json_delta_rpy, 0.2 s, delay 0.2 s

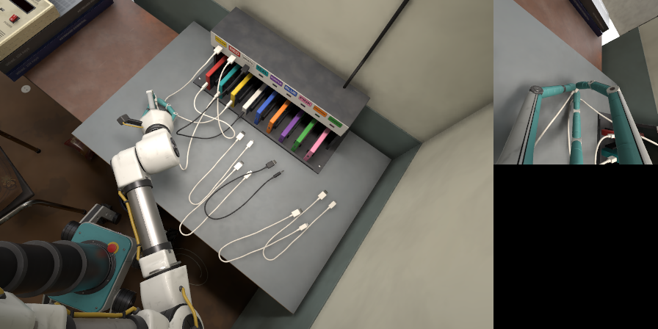R 540 -117 27, 65 48 -59, 75 -53 40, 5, tips 0 -6 199, 8 2 199, -9 8 200. Base. Camera 180 -464 841, 32 3 -95, 33 -94 8

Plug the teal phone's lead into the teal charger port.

{"arm": {"position": {"x": -0.4, "y": 0.1, "z": 1.4}, "grip": 0.00}}
